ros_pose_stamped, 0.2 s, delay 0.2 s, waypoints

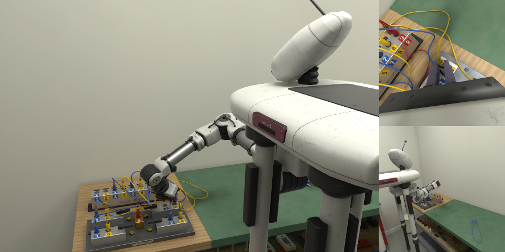R 626 288 84, 46 -45 -77, -71 -71 -1, 13. Base. Camera -578 532 774, 92 -25 -29, -27 -96 -2
pose: {position: {x: 0.6260, y: 0.2882, z: 0.0836}, orientation: {x: 0.868, y: -0.361, z: 0.318, w: 0.126}}
gripper: {position: 0.0126}
base: {forward: 0.0000, left: 0.0000, turn_left: 0.000}

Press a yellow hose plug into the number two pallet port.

pose: {position: {x: 0.6268, y: 0.2876, z: 0.0724}, orientation: {x: 0.868, y: -0.362, z: 0.315, w: 0.130}}
gripper: {position: 0.0000}
base: {forward: 0.0001, left: -0.0003, turn_left: 0.000}
